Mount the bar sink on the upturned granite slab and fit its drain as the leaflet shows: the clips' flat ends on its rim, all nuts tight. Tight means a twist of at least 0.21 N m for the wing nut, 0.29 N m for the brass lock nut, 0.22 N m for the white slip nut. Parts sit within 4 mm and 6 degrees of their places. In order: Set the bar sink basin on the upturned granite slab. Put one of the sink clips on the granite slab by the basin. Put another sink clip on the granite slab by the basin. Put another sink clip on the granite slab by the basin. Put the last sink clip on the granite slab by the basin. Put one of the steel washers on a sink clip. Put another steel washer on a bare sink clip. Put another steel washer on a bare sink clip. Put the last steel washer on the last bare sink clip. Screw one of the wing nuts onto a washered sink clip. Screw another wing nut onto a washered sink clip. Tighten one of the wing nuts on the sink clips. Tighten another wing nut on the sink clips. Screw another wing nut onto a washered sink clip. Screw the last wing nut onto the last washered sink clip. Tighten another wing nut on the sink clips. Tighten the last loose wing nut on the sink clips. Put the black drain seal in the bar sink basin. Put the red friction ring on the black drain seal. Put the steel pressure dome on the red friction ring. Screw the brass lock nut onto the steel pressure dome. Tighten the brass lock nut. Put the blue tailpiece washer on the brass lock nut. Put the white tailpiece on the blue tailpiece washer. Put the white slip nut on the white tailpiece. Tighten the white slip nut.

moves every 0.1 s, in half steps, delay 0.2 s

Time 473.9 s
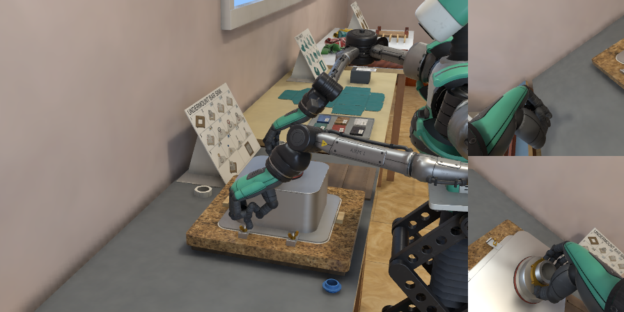C521 R536629592500600499405500531057t515511625i521583625m504583625r487576622l473578609e598566661 L509626486500600500598500478000t522456581i517452625m506457575r490460566l478462560e602577431

Rt500494500i500505500m500506500r500507500l500507500
Rt500489499i500510500m500510500r500515500l501509499
Rt500490500m500509500r500514500l501509499
Rt500495500i500504500m500504500
R498500499l500503499
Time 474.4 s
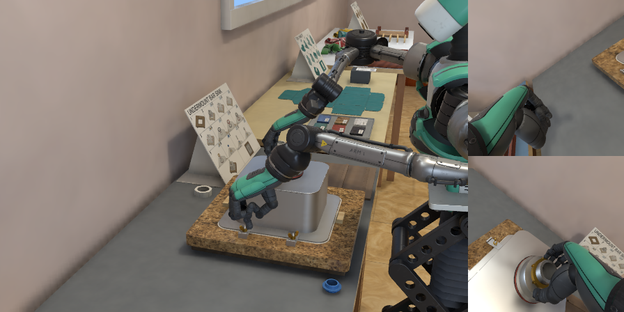C521 R536630592500600499405500531074t514503624i521592625m504592626r487588622l473588609e598566661 L509626486500600500598500478000t522456581i517452625m506457575r490460566l478462560e602577431

R490500498m500499500l499503499
R479502494502500501500l499503499
R468502487
R460500482
R455498482e475496471
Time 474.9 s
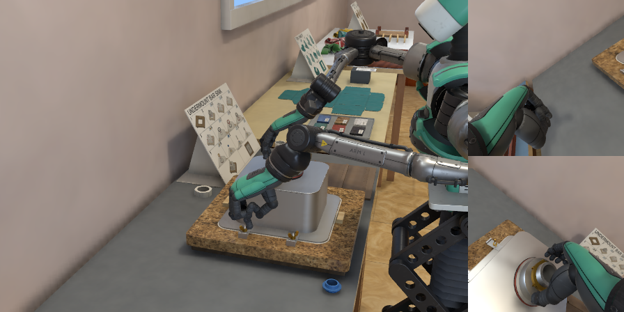C521 R533630591500600500405500531079t514500624i521593625m504594625r487594622l472595607e596567658 L509626486500600500598500478000t522456581i517452625m506457575r490460566l478462560e602577431

R455498488t502503500
R456498502t501505501
R458500513t500506501
R462500526499500502500t498507501
R468500532
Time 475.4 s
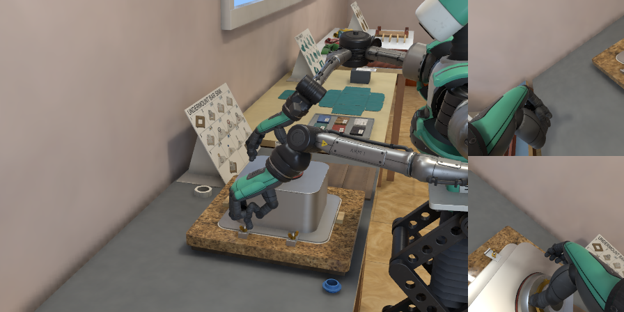C521 R523630589500600500405500531082t518497624i521593625m504594625r487594622l472595607e591567653 L509626486500600500598500478000t522456581i517452625m506457575r490460566l478462560e602577431

R479500541t495505500
R490500546t493503500
R502500548e524494527
R512502546t493498499
R523500539t495497499
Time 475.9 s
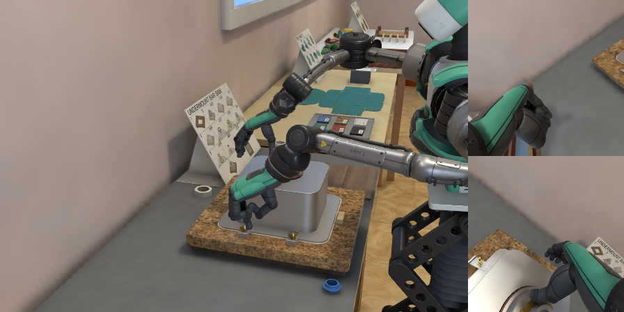C521 R516630597500600500405500531074t517505625i521593625m504594625r487594622l472595607e594567657 L509626486500600500598500478000t522456581i517452625m506457575r490460566l478462560e602577431

R532500532t496495499
R539500522t497494499
R542500513t499494499
R543500500t500494500
R542500491t501495500
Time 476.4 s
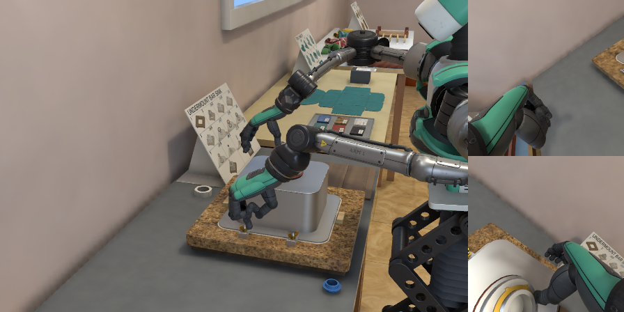C521 R523630605499600500405499531075t512503624i521593625m504594625r487594622l472595607e602567664 L509626486500600500598500478000t522456581i517452625m506457575r490460566l478462560e602577431

R539500479t501495500
R532500470t502496500e495492496
R522500461t503497500
R513500458t504498500
R501500455t504500500
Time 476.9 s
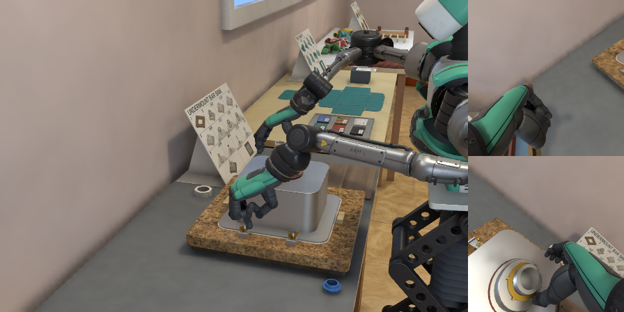C521 R532630601499600500405499531080t512498624i521593625m504594625r487594622l472595607e602566664 L509626486500600500598500478000t522456581i517452625m506457575r490460566l478462560e602577431

R491500458t504500500
R479498461t504501500
R470498468t504502500
R461498478t504504500
R458498487t503505500e478498474
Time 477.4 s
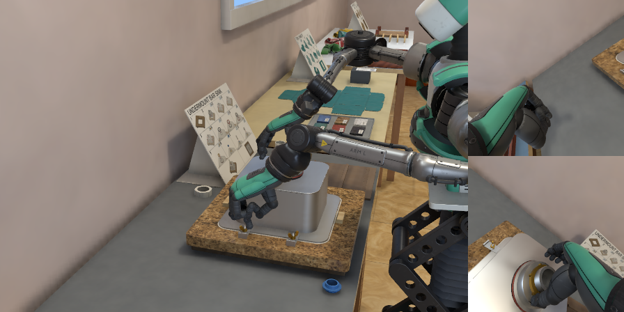C521 R531630591500600500405500531083t514496624i521593625m504594625r487594622l472595607e595567657 L509626486500600500598500478000t522456581i517452625m506457575r490460566l478462560e602577431

R457498500t501505500e487496484
R459500511t499505500e493496491
R462498524
R469500533t497503501
R477498540t495502501
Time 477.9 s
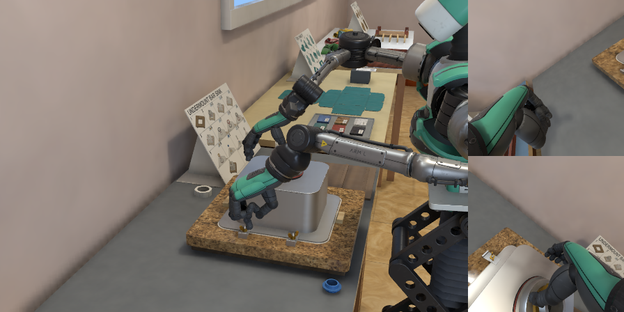C521 R521630590500600500405500531078t519500624i521593625m504594625r487594622l472595607e591567653 L509626486500600500598500478000t522456581i517452625m506457575r490460566l478462560e602577431

R488500545
R501500546t492499500
R514500545
R526500538t494497499
R532500532t495495499
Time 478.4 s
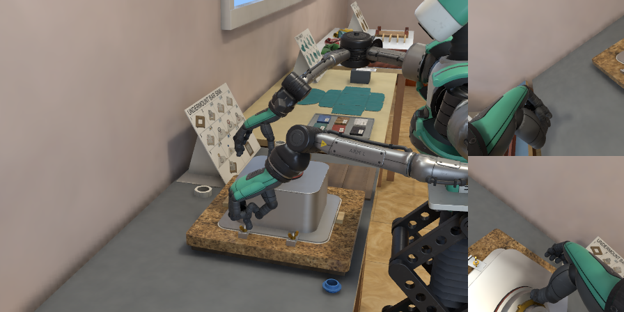C521 R517630599500600500405500531074t516505625i521593625m504594625r487594622l472595607e596568658 L509626486500600500598500478000t522456581i517452625m506457575r490460566l478462560e602577431

R539500522t497493499
R542500513t498493499
R543500500t499494499e518492514
R543500489t500494499
R539500479t501496499
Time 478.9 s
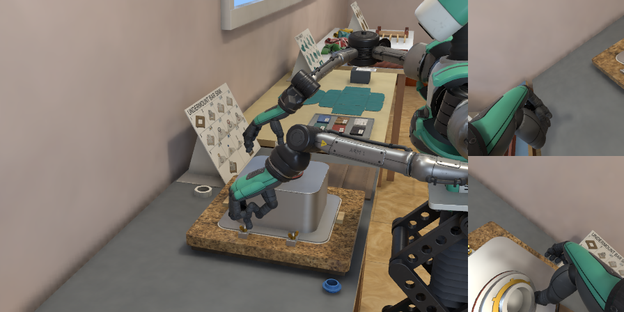C521 R525630605499600500405499531077t512502624i521593625m504594625r487594622l472595607e603567665 L509626486500600500598500478000t522456581i517452625m506457575r490460566l478462560e602577431

R532502470t503497500
R522500461t504498500
R511498457
R500498457t502502501
R489498459t501503501
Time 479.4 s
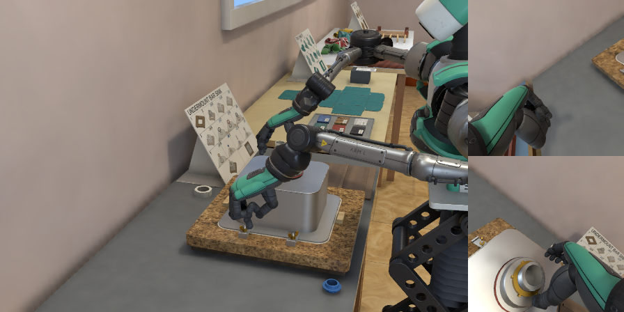C521 R533630599499600500405499531082t514497624i521593625m504594625r487594622l472595607e601567663 L509626486500600500598500478000t522456581i517452625m506457575r490460566l478462560e602577431

R478500463e468496468
R470500468t502504500
R464498477
R458498487t502506501
R454498501t501507501
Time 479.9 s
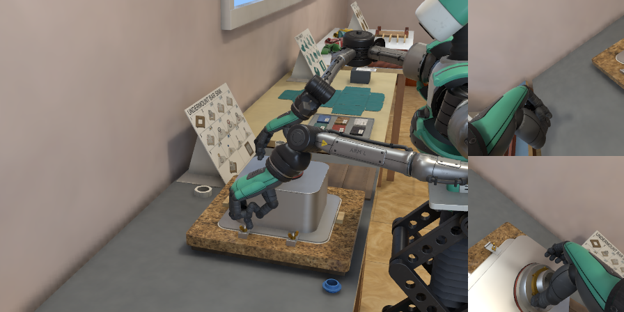C521 R529630589500600500405500531082t514496624i521593625m504594625r487594622l472595607e594567656 L509626486500600500598500478000t522456581i517452625m506457575r490460566l478462560e602577431

R456500513t500507501
R462500524t498507501
R469500533
R479500541t496504500e513496516
R490500546t495502500
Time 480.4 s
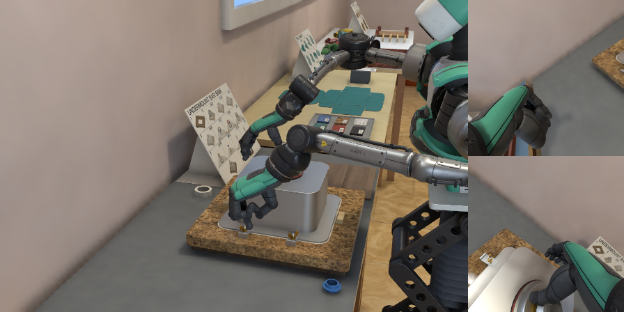C521 R519630591500600500405500531077t519502625i521593625m504594625r487594622l472595607e592568653 L509626486500600500598500478000t522456581i517452625m506457575r490460566l478462560e602577431

R502500548t494500499
R512500546t494498499
R523500539t495497499
R531500530t496495500
R539500522t497494500
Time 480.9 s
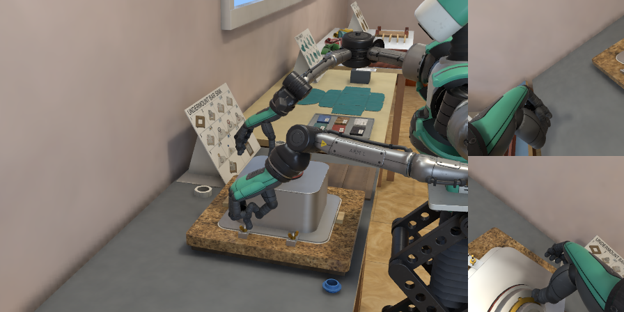C521 R518630601499600500405499531073t515506625i521593625m504594625r487594622l472595607e597568660 L509626486500600500598500478000t522456581i517452625m506457575r490460566l478462560e602577431

R542500513t498494500
R543500500t499494499e518492514
R543500489t500495499
R539500479t501495499
R533502470t502496499
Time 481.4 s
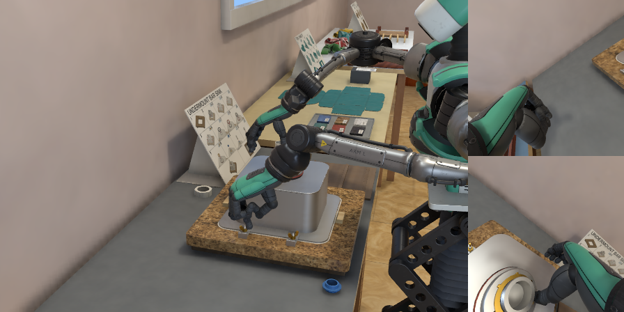C521 R527630605499600500405499531077t512502625i521593625m504594625r487594622l472595607e603567665 L509626486500600500598500478000t522456581i517452625m506457575r490460566l478462560e602577431

R522500461t503497500
R511500457t504498500
R500498457t505499500
R489498457t505500500
R479498461
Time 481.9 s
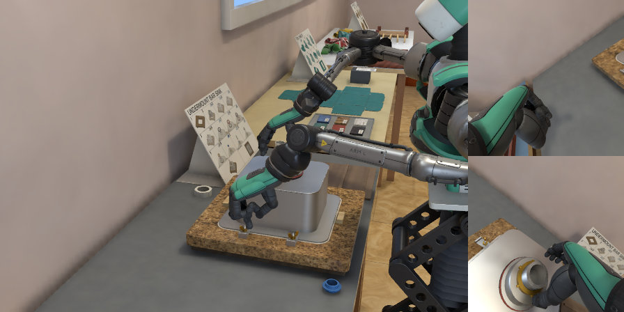C521 R533630597499600500405499531081t512498624i521593625m504594625r487594622l472595607e600567662 L509626486500600500598500478000t522456581i517452625m506457575r490460566l478462560e602577431

R470500467t504502501e468496466
R463500479t503503501
R462500487
R472498495t502505501
Rt500506501
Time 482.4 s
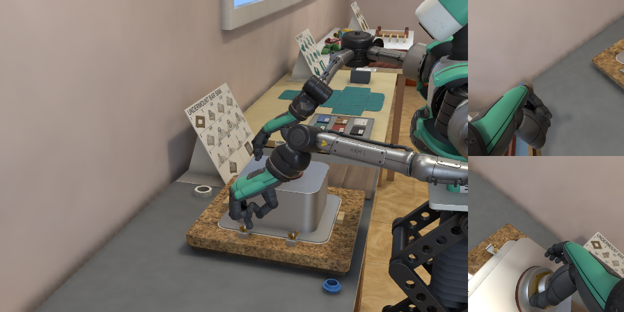C521 R527630589500600500405500531083t517496624i521593625m504594625r487594622l472595607e593567655 L509626486500600500598500478000t522456581i517452625m506457575r490460566l478462560e602577431

Rt500506501
Rt499506500
Rt498506500
R490500504
R475500509t497505500
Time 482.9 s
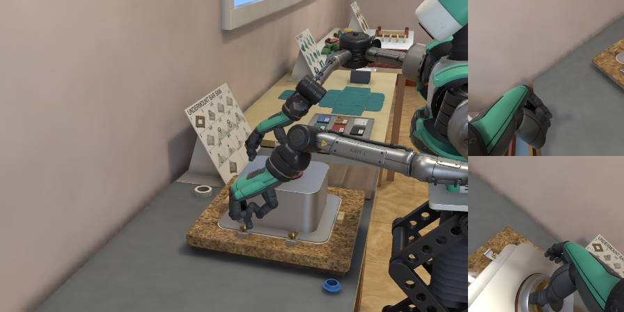C521 R525630588500600500405500531079t518499624i521593625m504594625r487594622l472595607e592567654 L509626486500600500598500478000t522456581i517452625m506457575r490460566l478462560e602577431

R465500518
R465500529t496505501
R468500532t495506501
R468500530t493509501
R483502526t490513501
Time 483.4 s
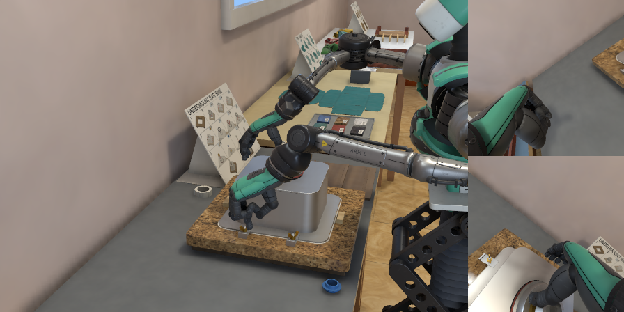C521 R519630591500600500405500531084t521495624i521593625m504594625r487594622l472595607e592568653 L509626486500600500598500478000t522456581i517452625m506457575r490460566l478462560e603577431

R510504517t488513501e509494510
R530502512t486516501
R542504508t484515500
R546508510t482510499
R548510509t479503499
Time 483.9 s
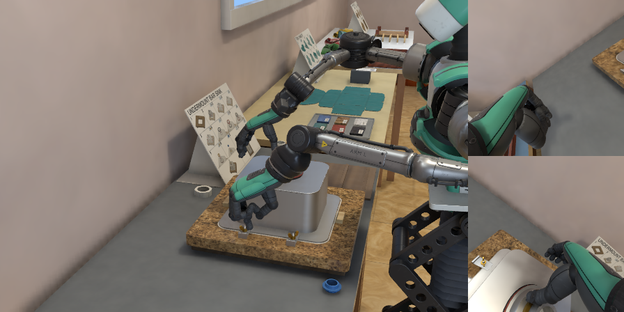C521 R519629593499600499405500532075t525504625i521593625m504594625r487594622l472595607e593567656 L509626485500600500598500478000t522456581i517452625m506457575r490460566l478462560e603577431

R550512509t477495499
R554512511t474486499
R558512512t471477499e519496518
R564514513t468468498
R501498507499500502500t468470498i500489500m500489500r500490500l500493502
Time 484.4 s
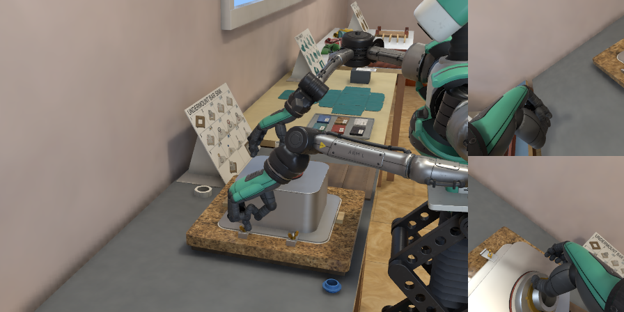C521 R527628591498600499406499533049t529530623i521593625m504594625r487594622l472595607e596567658 L508626485500600500598500478000t522456581i517452625m506457575r490460566l478462560e602577431

R512494507499500502500t466461497 B500500500
R522496511t464462493
Rt467467492l500497500
Rt467465493
R525512512t470465493
